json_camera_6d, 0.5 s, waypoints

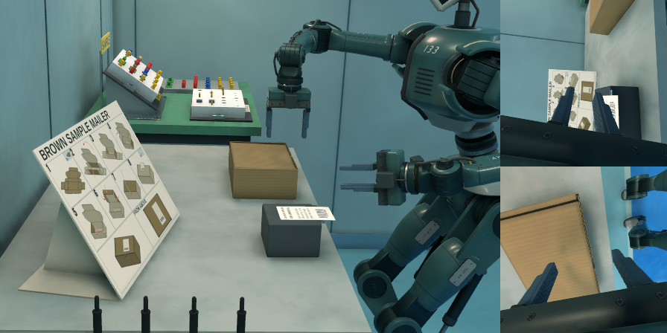R 98 -90 1864, -4 95 30, 100 2 9, 84. L 205 22 1475, -90 0 44, 6 99 13, 29. Base. Camera 1398, 4 -95 -30
{"right": {"position": [0.098, -0.090, 1.864], "rotation": [-0.077, -0.300, 0.951, 0.996, 0.019, 0.086], "gripper": 0.084}, "left": {"position": [0.205, 0.022, 1.475], "rotation": [0.440, -0.142, 0.887, 0.063, 0.990, 0.128], "gripper": 0.029}, "base": [0.000, 0.000, 0.000]}

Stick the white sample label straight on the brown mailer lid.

{"right": {"position": [0.098, -0.090, 1.864], "rotation": [-0.077, -0.300, 0.951, 0.996, 0.019, 0.086], "gripper": 0.084}, "left": {"position": [0.218, 0.032, 1.444], "rotation": [0.429, -0.296, 0.853, 0.051, 0.951, 0.304], "gripper": 0.032}, "base": [0.000, 0.000, 0.000]}
